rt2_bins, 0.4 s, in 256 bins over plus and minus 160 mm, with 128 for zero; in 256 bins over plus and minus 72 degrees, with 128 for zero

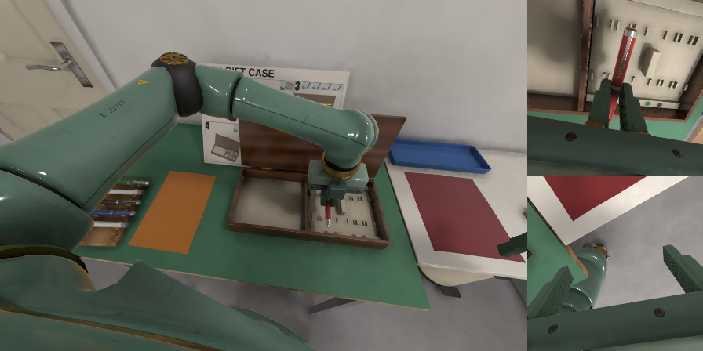R 429 -387 153, 0 0 -100, 0 -100 0, 110. L 450 -22 87, 2 -9 -100, 22 -97 10, 12. Base. Head 23 52. Camera 160 29 507, 57 24 -79, 39 -92 0

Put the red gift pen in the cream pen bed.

0 128 128 128 128 128 128 0 135 112 126 128 128 132 236 128 128 128 128 128
